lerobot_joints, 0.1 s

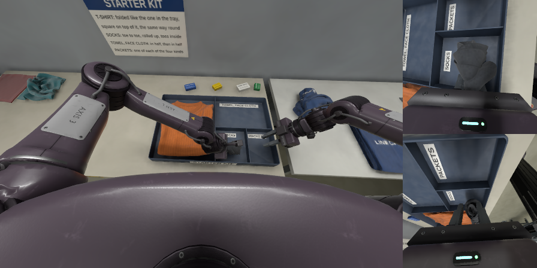R joints 91 86 -116 111 -53 21 25, 367 -296 150, 0 54 -84, -100 0 0, 31. L joints 82 4 -123 102 -31 -30 -101, 363 -130 73, 25 -42 -87, -95 4 -30, 17. Torso joints 842. Base. Head 0 63. Camera 118 -3 713, 45 0 -89, 0 -100 0
{"right_j1.pos": 91.3, "right_j2.pos": 85.9, "right_j3.pos": -116.2, "right_j4.pos": 110.9, "right_j5.pos": -53.1, "right_j6.pos": 21.3, "right_j7.pos": 24.6, "right_grip.pos": 28, "left_j1.pos": 82.1, "left_j2.pos": 4.5, "left_j3.pos": -123.0, "left_j4.pos": 101.7, "left_j5.pos": -31.2, "left_j6.pos": -30.0, "left_j7.pos": -101.0, "left_grip.pos": 15, "t1.pos": 842.2, "forward.pos": 0.0, "left.pos": 0.0, "turn_left.pos": 0.0, "pan.pos": -0.1, "tilt.pos": 63.0}

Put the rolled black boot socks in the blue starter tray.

{"right_j1.pos": 91.3, "right_j2.pos": 85.9, "right_j3.pos": -116.2, "right_j4.pos": 110.9, "right_j5.pos": -53.1, "right_j6.pos": 21.3, "right_j7.pos": 24.6, "right_grip.pos": 28, "left_j1.pos": 81.7, "left_j2.pos": 4.3, "left_j3.pos": -123.5, "left_j4.pos": 101.1, "left_j5.pos": -30.4, "left_j6.pos": -30.1, "left_j7.pos": -101.6, "left_grip.pos": 9, "t1.pos": 842.2, "forward.pos": 0.1, "left.pos": 0.2, "turn_left.pos": 0.0, "pan.pos": 0.0, "tilt.pos": 63.0}
